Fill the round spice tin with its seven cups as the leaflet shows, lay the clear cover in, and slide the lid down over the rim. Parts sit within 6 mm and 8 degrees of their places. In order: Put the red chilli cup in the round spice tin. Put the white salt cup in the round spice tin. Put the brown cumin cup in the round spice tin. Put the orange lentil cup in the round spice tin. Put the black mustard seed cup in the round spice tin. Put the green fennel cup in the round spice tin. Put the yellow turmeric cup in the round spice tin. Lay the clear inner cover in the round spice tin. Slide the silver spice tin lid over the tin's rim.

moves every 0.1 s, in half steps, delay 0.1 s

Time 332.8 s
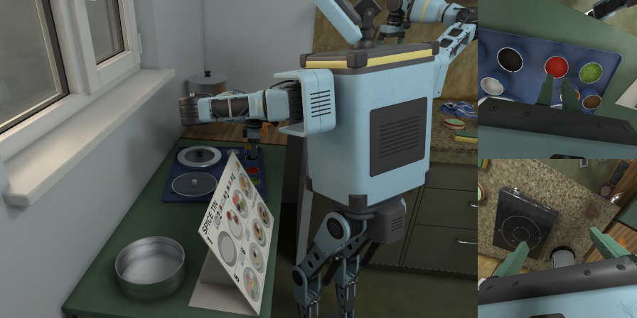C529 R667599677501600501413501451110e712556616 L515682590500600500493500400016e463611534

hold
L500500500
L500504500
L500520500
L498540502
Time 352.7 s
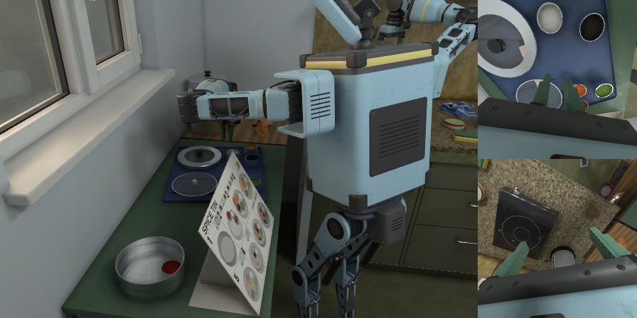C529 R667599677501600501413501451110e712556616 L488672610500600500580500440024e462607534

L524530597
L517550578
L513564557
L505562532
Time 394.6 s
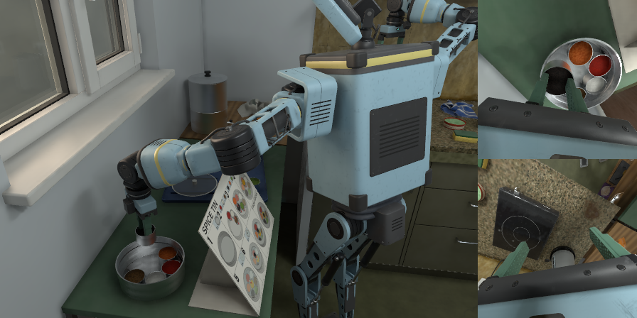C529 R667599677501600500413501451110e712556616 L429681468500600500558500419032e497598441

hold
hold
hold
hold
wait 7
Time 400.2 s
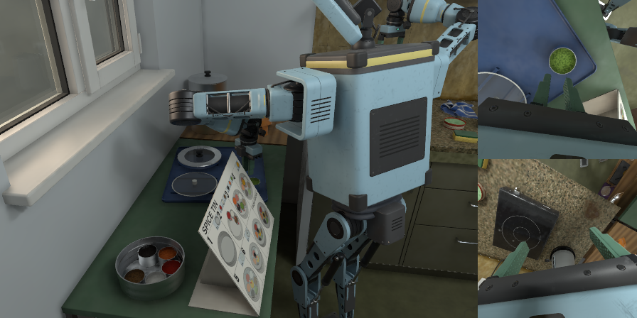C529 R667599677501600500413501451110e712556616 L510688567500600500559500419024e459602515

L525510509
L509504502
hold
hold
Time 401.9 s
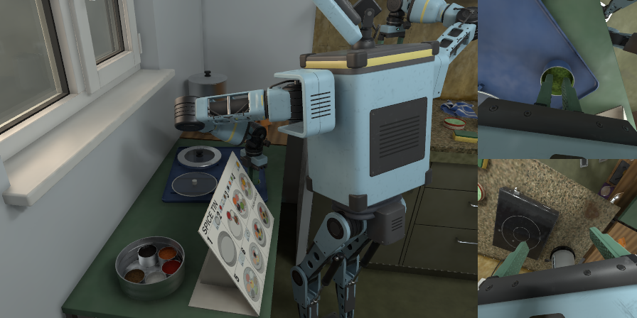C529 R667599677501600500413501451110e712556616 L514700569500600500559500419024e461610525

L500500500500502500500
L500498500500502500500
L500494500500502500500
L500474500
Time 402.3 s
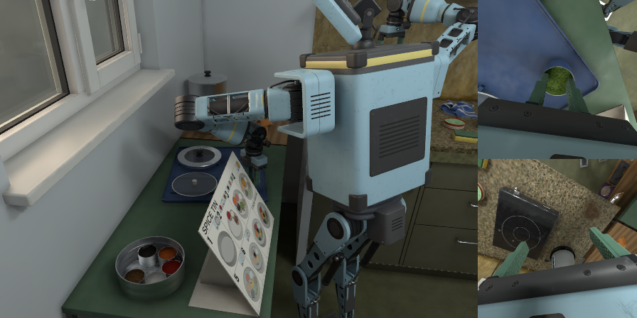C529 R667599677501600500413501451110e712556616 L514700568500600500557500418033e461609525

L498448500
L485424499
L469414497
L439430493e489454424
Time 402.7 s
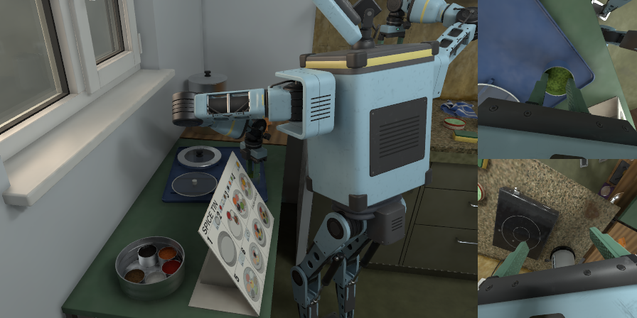C529 R667599677500600500413501451110e712556616 L512690568500600500557500418033e459604521

L412458489500500498500e497466411
L397482486e503482411
L393494487
L392500483
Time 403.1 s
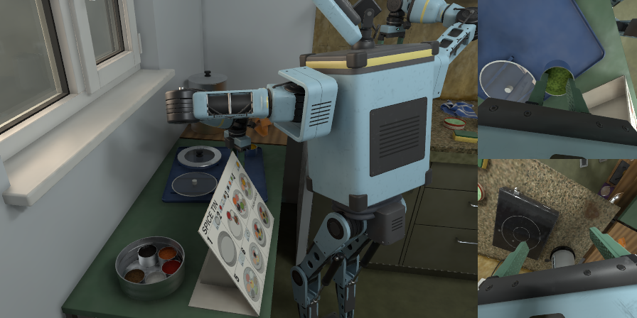C529 R667599677500600500413501451110e712556616 L495679566500600500557500418033e459597503

L392500477
L398500463
L405500449
L414500433
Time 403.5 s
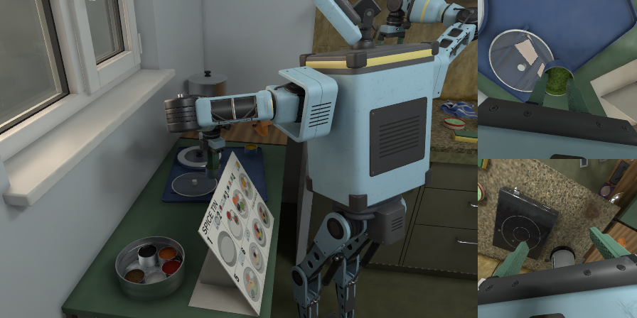C529 R667599677500600500413501451110e712556616 L472679561501600500557499418033e462597488

L422500425500498500500
L430500417
L435500412
L442500406500500502500e541512427
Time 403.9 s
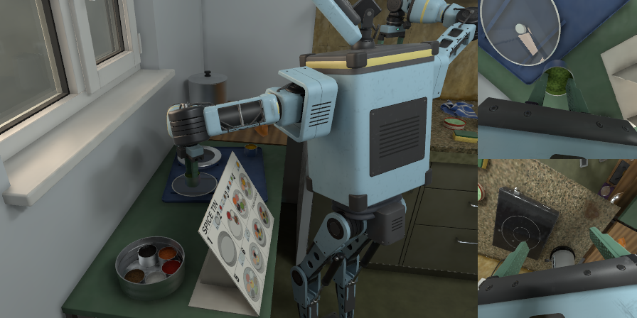C529 R667599677500600500413501451110e712556616 L454679545501600500558499418033e468598473

L448500403e545516435
L454500402e546510439
L457498399e547510445
L461500398
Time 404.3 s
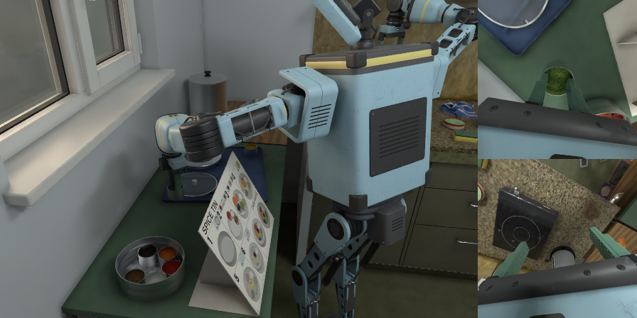C529 R667599677500600500413501451110e712556616 L443679524500600500558500418033e478601458

L465502395
L463496398500498500500
L465500395e538506467
L465500395e535510472
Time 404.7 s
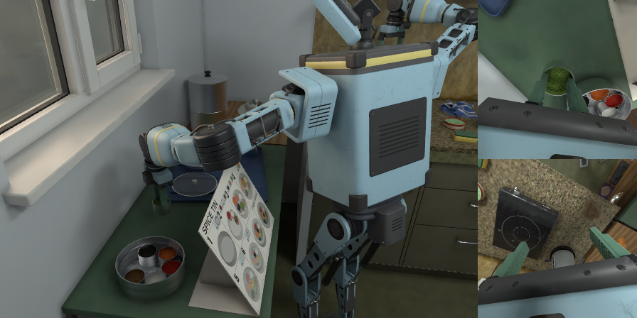C529 R667599677500600501413501451110e712557616 L435679501500600500558500419033e487601449

L467500397
L467502397
L465500397
L469500405e509506494
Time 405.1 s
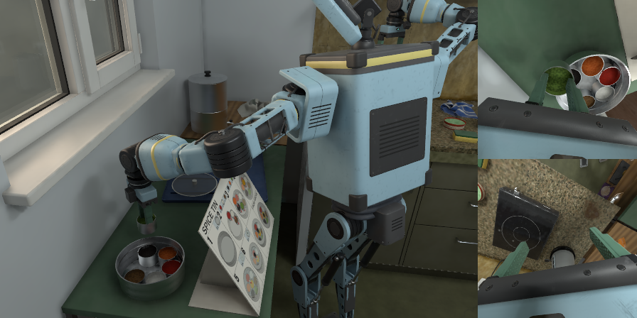C529 R667599677501600500413501451110e712556616 L427679478501600500558500419033e493602444

L473502416e507510496
L477506435
L483510452
L490508475
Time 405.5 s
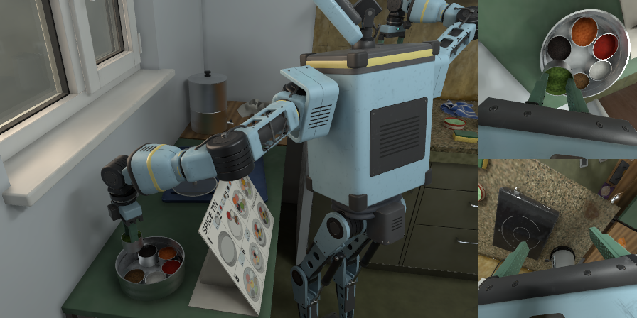C529 R667599677500600500413501451110e712556616 L421680460501600500559500419033e494603443

hold
L500498500
hold
hold
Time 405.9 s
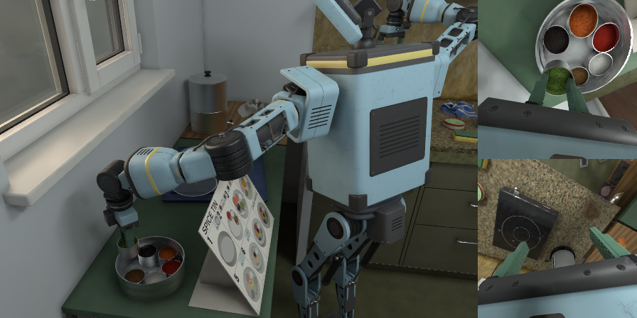C529 R667599677501600500413501451110e712556616 L420681457500600500558500419033e493604444

hold
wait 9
L500522500
L500546500
L500556500
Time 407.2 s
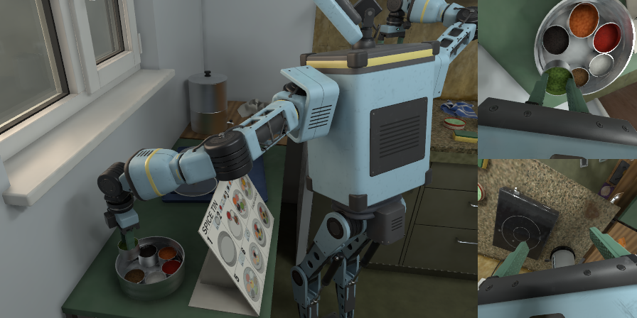C529 R667599677500600500413501451110e712556616 L420684457500600500559500419033e493604444

L500554500500500502500e492522510
L500548500e494524510
L500542500
L500532502
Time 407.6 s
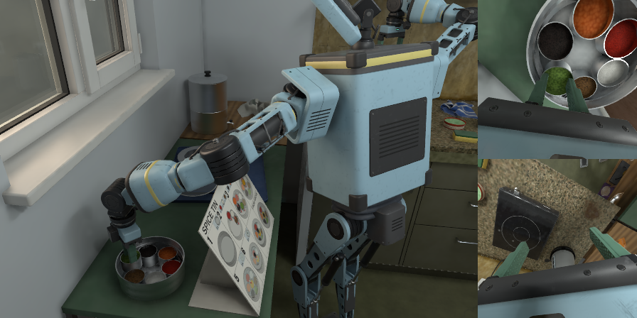C529 R667599677501600500413501451110e712556616 L420695456500600500559500419033e491608447

L500526500
L500514500
hold
hold
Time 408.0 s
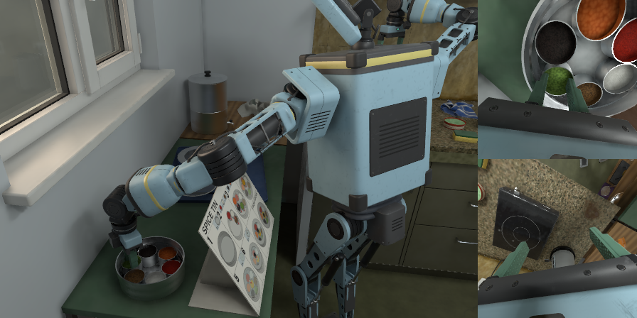C529 R667599677500600500413501451110e712556616 L420700457499600500559500419033e489610448

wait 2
L500498500502500500490
hold
L500496500
L500492500
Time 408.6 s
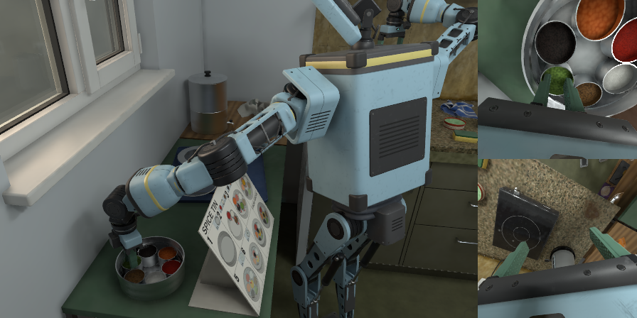C529 R667599677501600500413501451110e712556616 L420699457500600501558501419023e489610448

L500472500
L500448500
L502422502e520474479
L505404505e525474476
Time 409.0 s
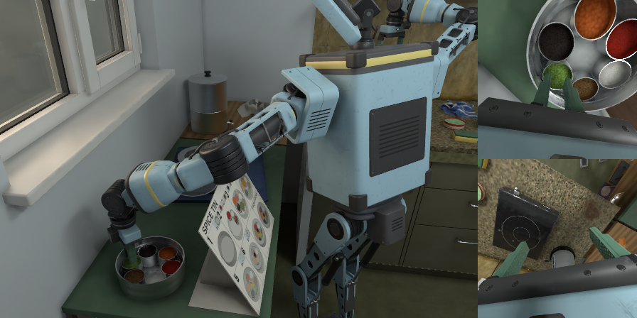C529 R667599677501600500413501451110e712556616 L420693457500600501559501419023e491607446

L507394513e522470479
L508394519e519470484
L512396528e514472489
L518398537e516476488
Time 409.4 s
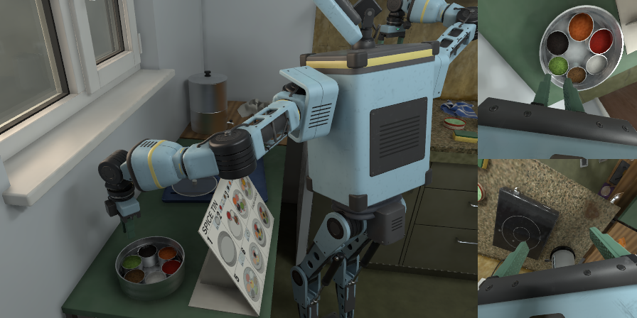C529 R667599677501600500413501451110e712556616 L421671459499600501559501419023e496601442

L525406550500500498500e510478492
L529414559e507482494
L536426570e502486500
L540436579e498490502
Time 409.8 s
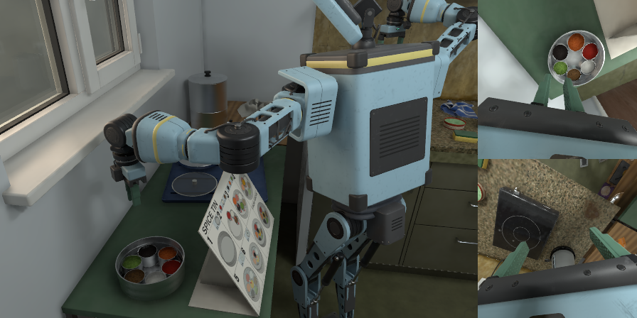C529 R667599677501600500413501451110e712556616 L426651469500600500559501419023e499596440

L544452587e491494506
L545464592e484496510
L546474596e478498513
L548484598e470498521
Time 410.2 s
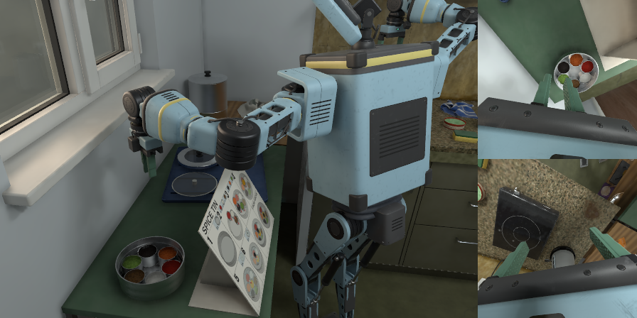C529 R667599677501600501413501451110e712556616 L436639487500600500559501419023e497594441

L549492600500500500500e466500524
L550498597e463500529
L550500597e457498536
L548500598e450498544
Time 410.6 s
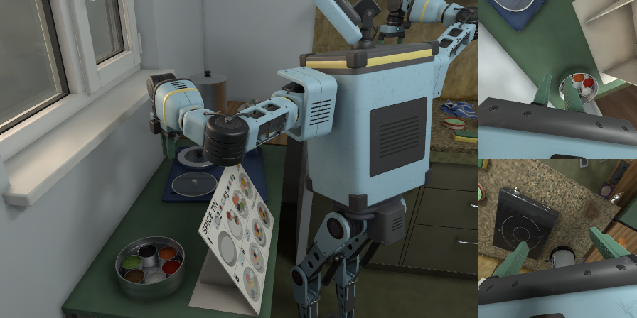C529 R667599677501600501413501451110e712556616 L446637509499600500559500419023e490594446

L548498598e448500550
L548500598
L548502598
L548500598
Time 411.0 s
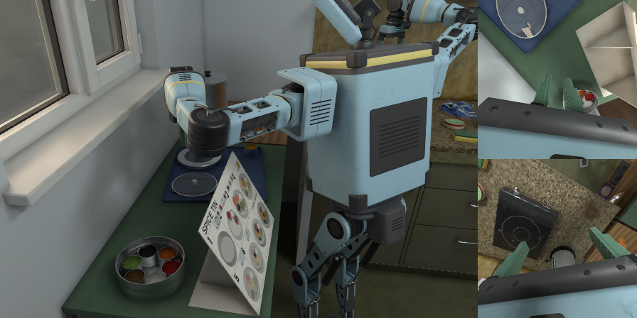C529 R667599677501600500413501451110e712556616 L457637530500600500559500419023e479594456

L548500598
L548500598
L548500598
L548500598
